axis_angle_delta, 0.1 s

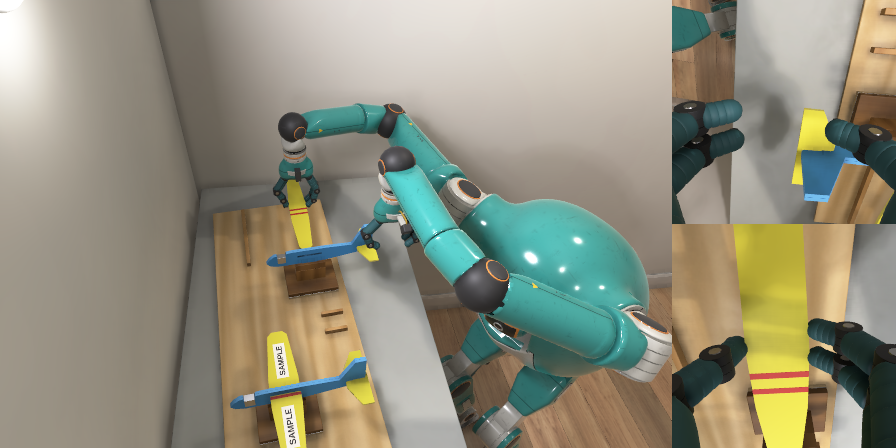R 354 -563 122, 0 3 -100, -93 36 1, 43, tips 0 -35 145, 12 24 146, -12 25 146. L 280 -247 189, -4 2 -100, 94 -34 -4, 55, tips 0 37 134, 12 -36 136, -12 -35 136. Base. Camera 825 348 1022, -39 -60 -70, -84 54 1

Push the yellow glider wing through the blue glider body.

right position: 0.0 0.0 0.0; gripper: 2.8; thumb: 0.0 0.5 0.0; index: 0.0 -0.3 -0.1; middle: 0.0 -0.5 -0.2
left position: -1.8 3.1 0.8; rotation: 0.59 0.80 0.05 0.4; gripper: 5.6; thumb: 0.0 0.0 0.0; index: 0.0 0.0 0.0; middle: 0.0 0.0 0.0
base: 0.0 0.0 0.0
